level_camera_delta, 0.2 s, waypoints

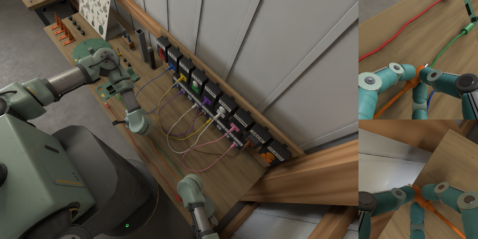R 152 852 -81, 42 77 -48, -50 64 58, 12, tips 0 -14 145, 13 6 145, -13 6 146. L -242 851 390, -42 77 49, -50 -64 58, 9, tips 0 10 146, 13 -5 146, -13 -5 146. Base. Camera 894, 2 91 41, 100 -2 0

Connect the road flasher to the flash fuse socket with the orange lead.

R500498501500500500488t500500500i497500499m504500499 L500497500500500500491t500499499i495501498m505501498 B500500500
